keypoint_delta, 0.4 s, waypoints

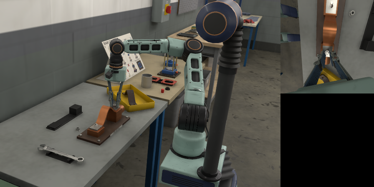R -87 603 1378, 0 100 0, -100 0 7, 16. Base. Camera 704, 2 37 93, 100 -7 0

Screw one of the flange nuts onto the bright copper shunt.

R499500500480500477519500521 B500500500
